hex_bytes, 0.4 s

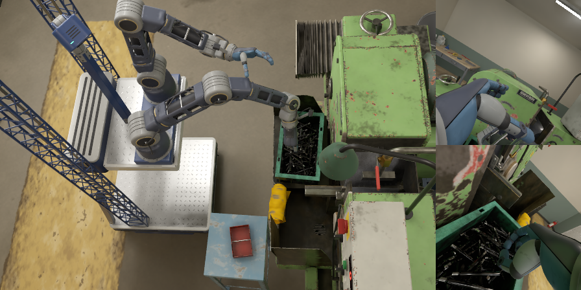R 62 1822 780, 15 99 -2, -16 0 -99, 0, tips 15 29 90, 17 44 91, 5 38 53, -9 36 47. L -63 1438 932, 46 8 -88, -89 11 -45, 81, tips 13 10 103, 18 -89 104, 3 -89 105, -11 -90 102. Camera 2822, -13 91 40, 99 15 0

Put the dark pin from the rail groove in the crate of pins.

7DF7C38B1800800800FFF8008008008008008008008008008008008008007FE7FC800800800000800800800800800800800800800800800800
